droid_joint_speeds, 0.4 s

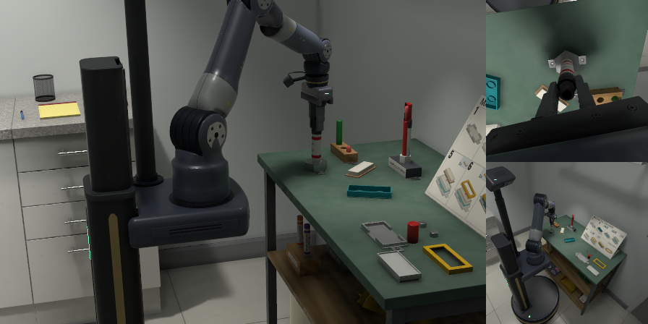R joints -36 39 78 0 63 -155, 461 287 137, 0 0 -100, -18 98 0, 29. Torso joints 529. Base. Camera -242 -1801 758, 21 93 -32, 97 -23 -2

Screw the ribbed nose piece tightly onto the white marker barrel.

[0.00, -0.01, 0.02, 0.00, -0.02, 2.08, 1.00, 0.000, 0.000, 0.000, 0.000]
